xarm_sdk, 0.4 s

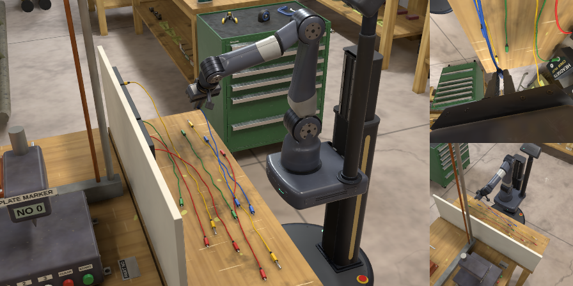R 405 -154 153, 9 -56 -82, 99 16 0, 11. Base. Camera 890 1478 1051, -27 -80 -53, -94 33 -3
arm.set_servo_cartesian([404.7, -154.4, 152.9, 179.8, 34.7, 99.0])
arm.set_gripper_position(88)
base.move(0.0, 0.0, 0.0)

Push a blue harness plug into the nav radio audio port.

arm.set_servo_cartesian([411.4, -221.2, 191.3, 179.5, 35.0, 116.3])
arm.set_gripper_position(2)
